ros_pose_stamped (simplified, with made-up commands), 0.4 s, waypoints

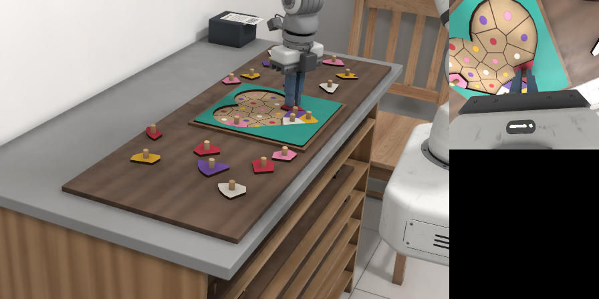R 447 -248 38, 1 -1 -100, -49 -87 0, 9. Camera 41 1165 617, 33 -84 -44, -92 -39 4
pose: {position: {x: 0.4470, y: -0.2485, z: 0.0381}, orientation: {x: 0.967, y: -0.255, z: 0.003, w: 0.002}}
gripper: {position: 0.0091}

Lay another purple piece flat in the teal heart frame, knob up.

pose: {position: {x: 0.4471, y: -0.2485, z: 0.0407}, orientation: {x: 0.966, y: -0.259, z: 0.003, w: 0.002}}
gripper: {position: 0.0202}
